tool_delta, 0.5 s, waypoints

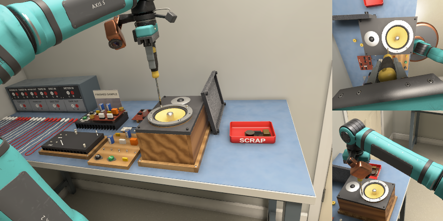R -67 163 738, 0 100 1, -14 1 -99, 33. Camera 476, -6 42 91, 99 15 0

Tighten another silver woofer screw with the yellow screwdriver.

R501500507500500458490
